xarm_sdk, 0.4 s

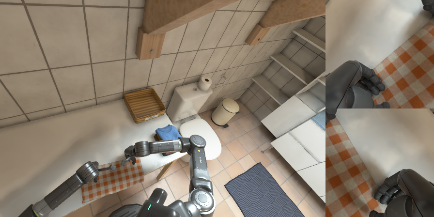R 397 -118 21, -31 -8 -95, 92 23 -32, 20, tips 15 29 125, 21 64 125, 4 64 126, -12 65 121, -28 66 109. L 395 91 21, -31 8 -95, -92 23 32, 20, tips 15 -29 124, 20 -65 125, 4 -65 125, -12 -65 121, -28 -66 109. Base. Camera 109 90 994, 45 -46 -76, -48 -85 23
right.set_servo_cartesian([397.0, -117.9, 20.7, -161.4, -0.1, 104.3])
right.set_gripper_position(177)
right.move_thumb(15.2, 28.9, 124.7)
right.move_index(21.0, 64.0, 125.2)
right.move_middle(4.0, 63.9, 125.5)
right.move_ring(-12.4, 64.9, 121.4)
right.move_little(-28.0, 66.2, 109.1)
left.set_servo_cartesian([395.3, 90.6, 20.7, 161.3, 0.1, -104.0])
left.set_gripper_position(179)
left.move_thumb(14.7, -29.4, 124.2)
left.move_index(20.3, -64.8, 125.0)
left.move_middle(3.9, -64.5, 125.4)
left.move_ring(-12.4, -64.6, 121.5)
left.move_little(-28.0, -66.3, 109.3)
base.move(0.0, 0.0, 0.0)

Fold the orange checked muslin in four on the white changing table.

right.set_servo_cartesian([424.0, -116.8, 20.5, -162.2, 0.1, 104.2])
right.set_gripper_position(179)
right.move_thumb(15.2, 29.2, 124.1)
right.move_index(21.0, 64.5, 125.3)
right.move_middle(4.0, 64.5, 125.3)
right.move_ring(-12.4, 64.6, 121.3)
right.move_little(-27.9, 66.3, 109.1)
left.set_servo_cartesian([422.1, 93.2, 19.4, 162.2, 0.2, -104.0])
left.set_gripper_position(190)
left.move_thumb(14.7, -29.2, 124.2)
left.move_index(21.3, -67.8, 126.0)
left.move_middle(3.9, -64.7, 125.4)
left.move_ring(-12.5, -64.6, 121.5)
left.move_little(-27.9, -65.7, 109.3)
base.move(-0.1, 0.0, 0.0)
